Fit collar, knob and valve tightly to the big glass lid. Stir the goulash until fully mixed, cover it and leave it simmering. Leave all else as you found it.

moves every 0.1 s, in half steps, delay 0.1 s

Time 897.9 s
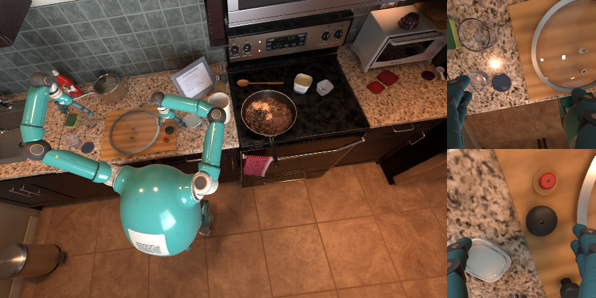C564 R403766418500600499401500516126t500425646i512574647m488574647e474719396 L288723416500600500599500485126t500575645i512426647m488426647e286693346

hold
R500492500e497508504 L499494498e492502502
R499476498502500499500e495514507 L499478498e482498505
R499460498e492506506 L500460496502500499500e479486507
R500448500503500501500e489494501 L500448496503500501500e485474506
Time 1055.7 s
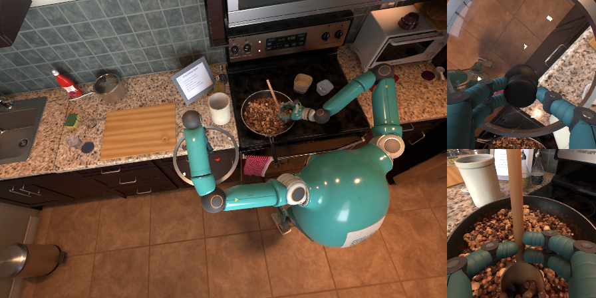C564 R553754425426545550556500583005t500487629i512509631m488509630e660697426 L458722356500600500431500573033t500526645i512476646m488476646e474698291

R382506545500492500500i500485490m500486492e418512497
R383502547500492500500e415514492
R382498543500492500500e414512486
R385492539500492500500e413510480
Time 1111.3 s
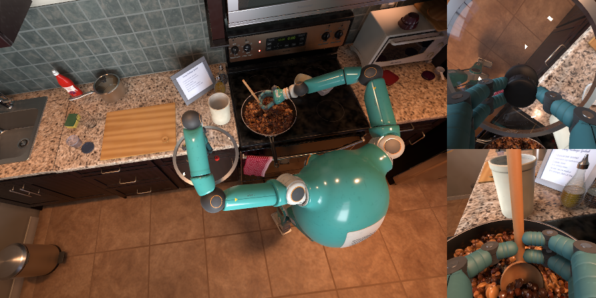C564 R534751443410544504504500600005t500487630i512509631m488509630e653692424 L457722356500600500431500573033t500525645i512476646m488475646e474698291

R620444506499508498500
R615486501500508500500
R595528496500506500500
R544552484499506498500
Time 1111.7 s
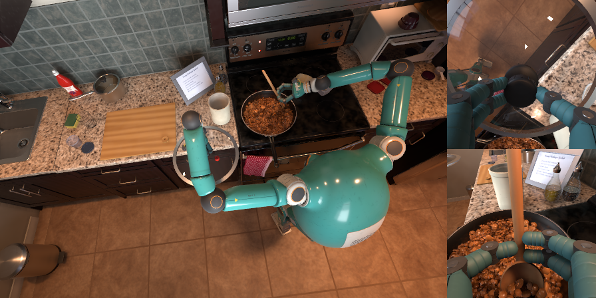C564 R556746444411544509510500600005t500487629i512509631m488509630e670686420 L458722355500600500431500573033t500525645i512476646m488475646e474698291

R488554472502506499500e517588534
R436538463502508499500e465584541
R399516457500508500500e420562537
R384504454500508500500e395544527
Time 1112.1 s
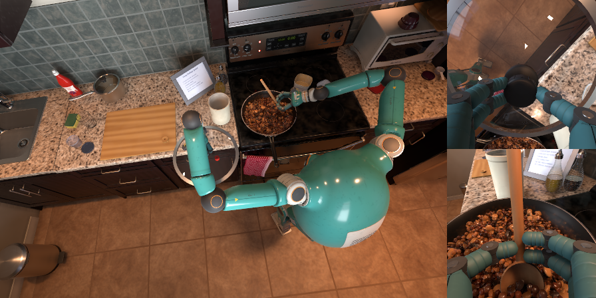C564 R547755436412545514516500599005t500487629i512509631m488509630e670704428 L458722356500600500431500573033t500525645i512476646m488475646e474698291

R382500455501508502500e385534517
R380498459501508502500e378526504
R380494467501508502500e376516492
R382470502501508502500
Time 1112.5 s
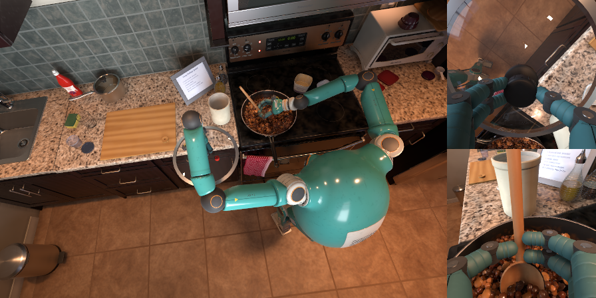C564 R520755428413545519522500598005t500487629i512509631m488509630e643709429 L457722356500600500431500573033t500525645i512476646m488475646e474697291

R391464538500508500500
R410474560500508500500
R435502565500508500500
R484530556501508502500
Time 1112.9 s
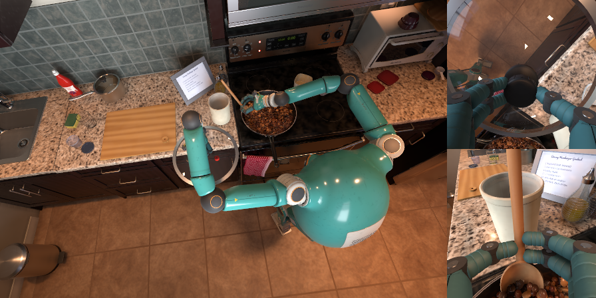C564 R501751436414546524527500596005t500487629i512509631m488509630e627704423 L457722356500600500431500573033t500525645i512476646m488475646e474697291

R535546538501508502500e531546525
R584536524501508502500e579538540
R614512516501508502500e611520540
R626500509500508500500e619508531
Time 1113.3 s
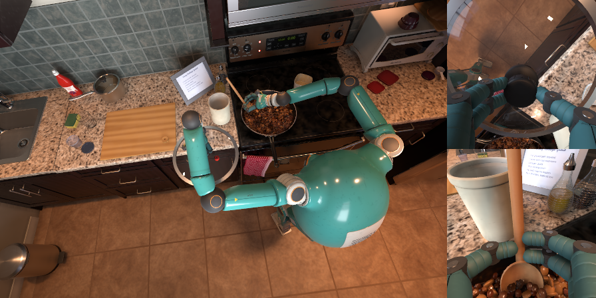C564 R515758444416545530533500594005t500487629i512509631m488509630e637712428 L457722356500600500431500573033t500525645i512476646m488475646e474698291

R623490504500508500500e617496518
R609468489500506500500e601476504
R593442470500506500500e586456492
R594432447499508498500e586446483
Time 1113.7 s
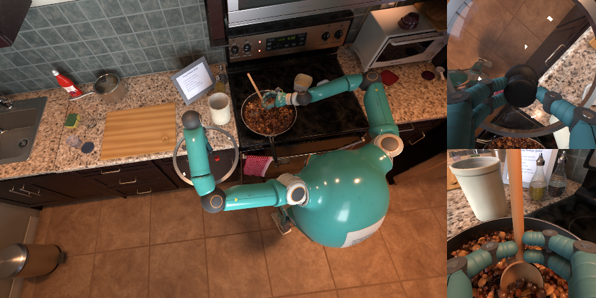C564 R539751442417544535538500592005t500487629i512509631m488509630e660708430 L457722356500600500431500573033t500525645i512476646m488475646e474698291

R599446431499508498500e586454478
R593486432500506500500e572486483
R575526441500506500500e546514492
R525552462499508498500e495538512
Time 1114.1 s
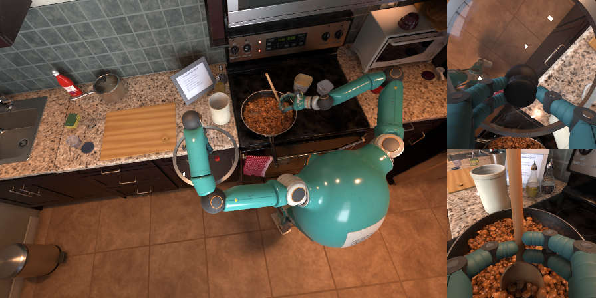C564 R557746430419544539543500590005t500487629i512509631m488509630e674703427 L458722356500600500431500573033t500525645i512476646m488475646e474697291

R472554485499508498500e446542521
R423540508500508500500e405532522
R393520528500508500500e387518513
R380510537500506500500e382510502
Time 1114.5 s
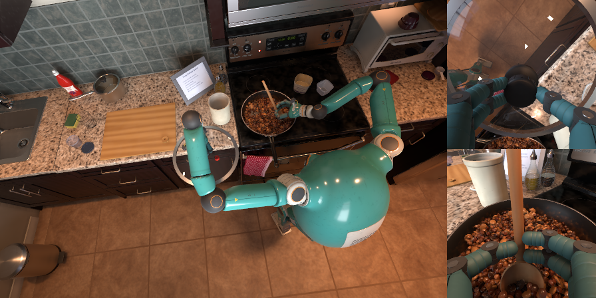C564 R548755428422545543549500587005t500487629i512509631m488509630e665710430 L457722356500600499431500573033t500525645i512476646m488475646e474697291

R378496538500506500500
R380498542500508500500
R383492549501508502500
R405474574501508502500
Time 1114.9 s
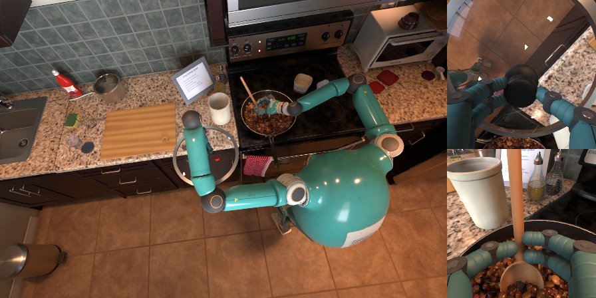C564 R521755437425545548553500585005t500487629i512509631m488509630e640712429 L457722356500600500431500573033t500525645i512476646m488475646e474698291

R436460598500508500500e446484478
R465474606501508502500e465490484
R488500594501506502500
R519530553500506500500
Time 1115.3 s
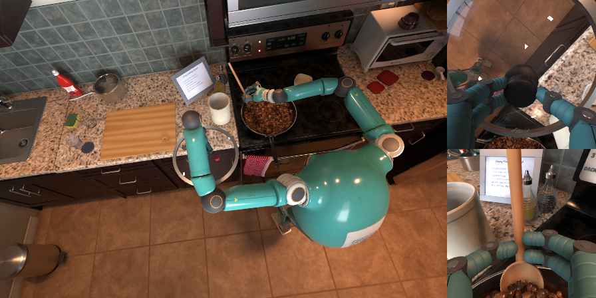C564 R509751457428545552558500581005t500487629i512509631m488509630e626711424 L457722356500600500431500573033t500525645i512476646m488475646e474697291

R550546510500508500500
R579536470501508502500
R597514443501508502500
R604500431500508500500e582490519
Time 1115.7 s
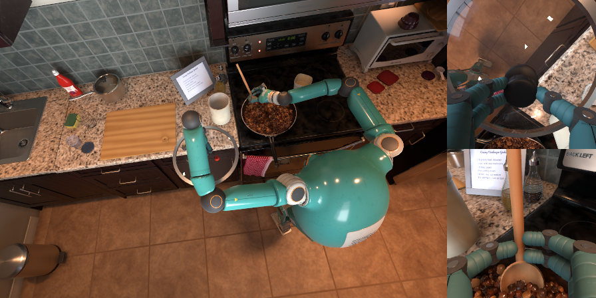C564 R524758456431545557563500577005t500487629i512509631m488509630e638716429 L457722356500600500431500573033t500525645i512476646m488475646e474697291

R600492428500508500500e571482511
R579466426500508500500e548466502
R556440421499508498500e521452493
R544434403499508498500e498444488
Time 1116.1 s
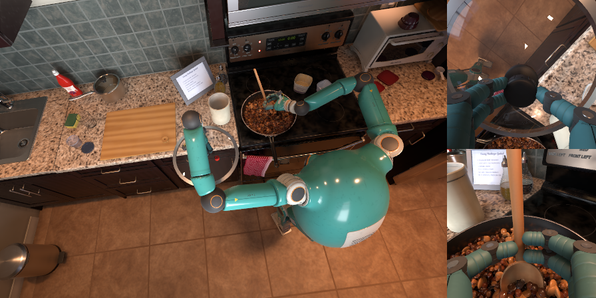C564 R540753442433544560567500574005t500487629i512509631m488509630e648712430 L457722356500600500431500573033t500525645i512476646m488475646e474698291

R539440392499508498500e480446483
R523466427e480466488
R507488474
hold
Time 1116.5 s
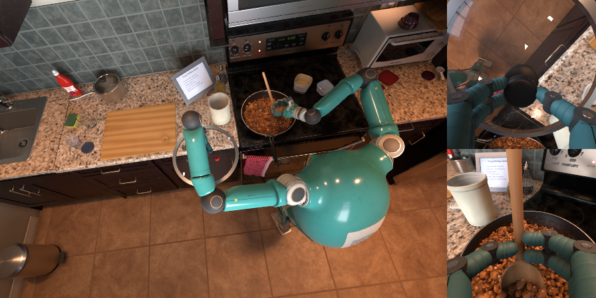C564 R546743424436545563570500571005t500487629i512509631m488509630e646702427 L457722355500600500431500573033t500525645i512476646m488475646e474697291

hold
hold
R502498499
hold
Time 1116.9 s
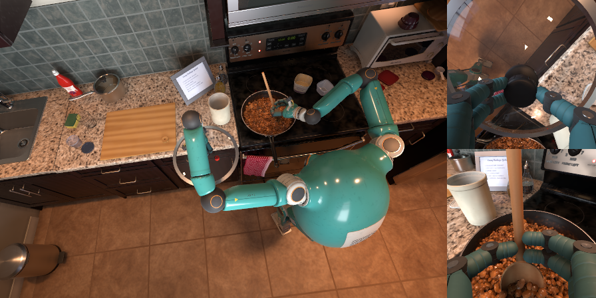C564 R546743425436545563570500571005t500487629i512509631m488509630e646702427 L457722356500600500431500573033t500525645i512476646m488475646e474697291

hold
R509518461500504500500
R515536429502506499500
R496550453502508499500
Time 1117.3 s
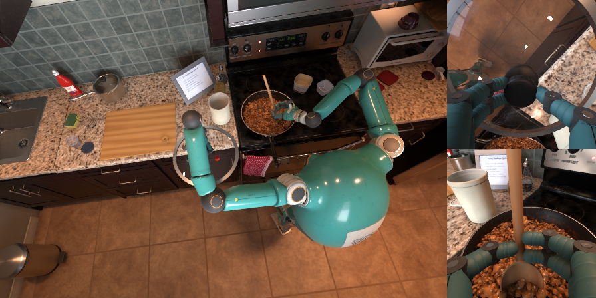C564 R547746419438545564571500570005t500487629i512509631m488509630e644702427 L458722356500600500431500573033t500525645i512476646m488475646e474697291

R470554502500508500500
R447538554498508501500e472526499
R436518589500508500500e483514498
R430504604500508500500e483512498
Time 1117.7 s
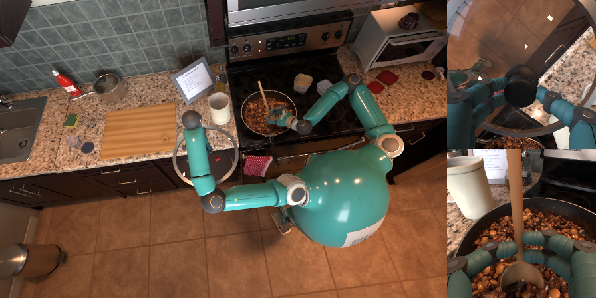C564 R538755426443545568576500565005t500487629i512509631m488509630e633709426 L457722356500600500431500573033t500525645i512476646m488475646e474697291

R428500605500506500500e475514495
R430498608500506500500e469516491
R437488613501506502500e468512490
R471472618501506502500e492500497
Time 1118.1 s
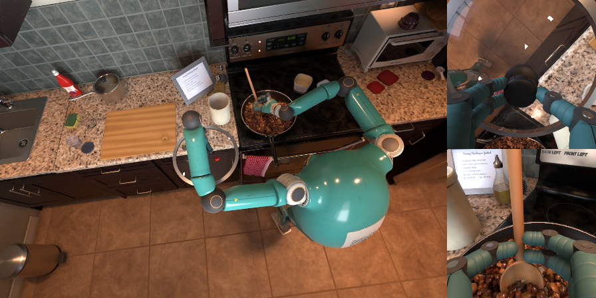C564 R523755450447546571580499560005t500487629i512509631m488509630e626712424 L457722356500600500431500573033t500525645i512476646m488475646e474697291

R511462618501508502500e519492506
R537470607501508502500e535494511
R548498583501506502500e534504514
R547534534500506500500
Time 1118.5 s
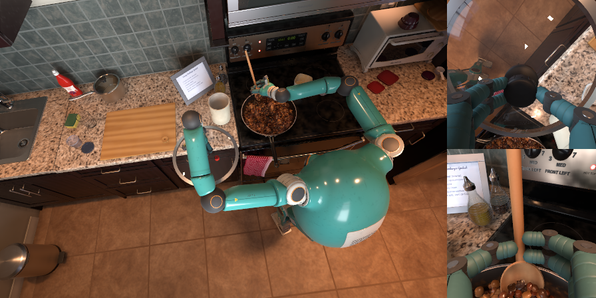C564 R528751473450545574583500556005t500487629i512509631m488509630e632712426 L458722356500600500431500573033t500525645i512476646m488475646e474697291

R544548480500508500500m500486491
R539534428500508500500
R539512397500508500500
R539498383501508502500
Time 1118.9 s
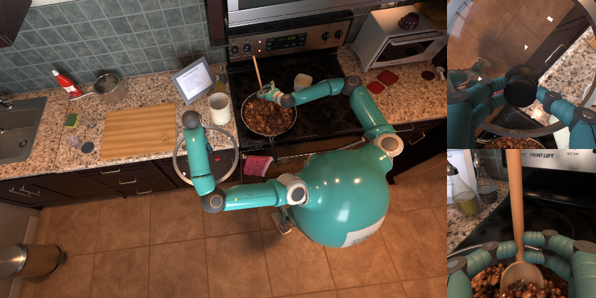C564 R536758464454545576586500552005t500487629i512509631m488509631e636714428 L457722356500600500431500573033t500525645i512476646m488475646e474698291

R536492382500508500500
R516466395500508500500e464468483
R493438404500508500500
R472430397499508498500
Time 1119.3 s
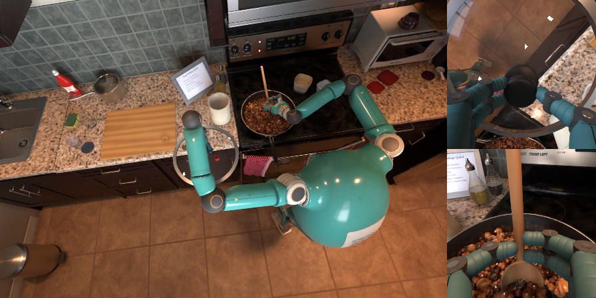C564 R541751437458545579589500546005t500487629i512509631m488509631e630708425 L457722356500600500431500573033t500525645i512476646m488475646e474697291

R460444388499508498500e408450444
R457484394500510500500e403458435
R461526416502510499500e412474435
R470550468500508500500e440504459
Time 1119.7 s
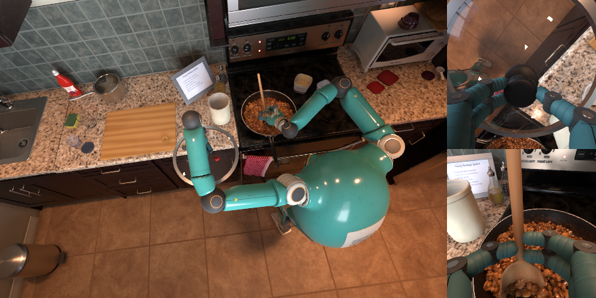C564 R533746417464545581591500541005t500487629i512509631m488509630e615701416 L457722356500600499431500573033t500525645i512476646m488475646e474697291

R481552523500506500500e477522490
R493540578500506500500
R504518613498508501500
R510506628498508501500
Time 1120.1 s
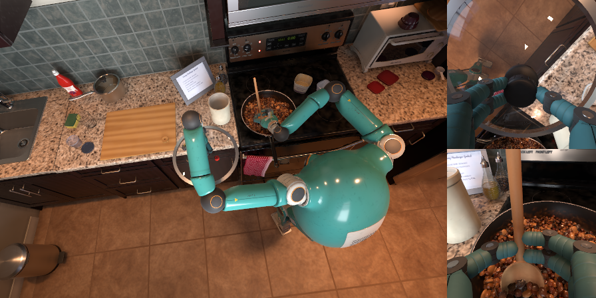C564 R530755426469545584594500535005t500487629i512509631m488509630e609703412 L457722356500600500431500573033t500525645i512476646m488475646e474697291

R510500628500506500500
R512498629500506500500
R520494627500508500500
R550474609500508500500
